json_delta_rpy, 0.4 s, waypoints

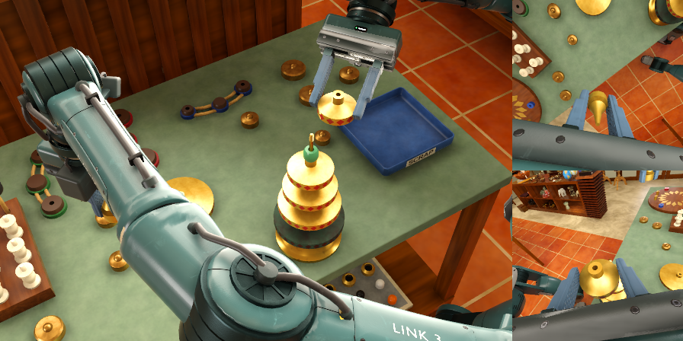R 422 -74 295, -5 87 -50, 100 6 0, 55. L 592 224 295, -1 0 -100, -99 -11 1, 27. Base. Camera 195 504 891, 35 -54 -77, -87 -49 -5

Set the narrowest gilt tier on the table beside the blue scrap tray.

{"right": {"position": {"x": -27.4, "y": -59.9, "z": -63.0}, "rotation": {"roll": 0.0, "pitch": 0.1, "yaw": 0.2}, "grip": 0.41}, "left": {"position": {"x": -0.1, "y": -0.3, "z": 0.3}, "grip": 0.00}, "base": {"forward": 0.0, "left": -0.1, "turn_left": 0.0}}
